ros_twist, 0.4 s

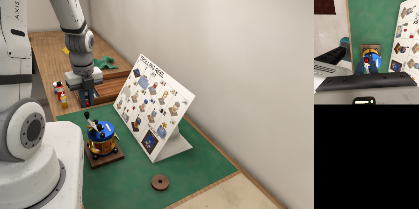R 184 320 1006, 0 1 -100, 93 38 0, 15. Base. Camera 241 -365 1450, 23 80 -55, 97 -23 7

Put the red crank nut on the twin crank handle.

twist: {linear: {x: 0.031, y: -0.110, z: -0.060}, angular: {x: 0.00, y: 0.00, z: 0.13}}
gripper: {position: 0.000}
cmd_vel: {linear: {x: 0.000, y: 0.000}, angular: {z: 0.000}}
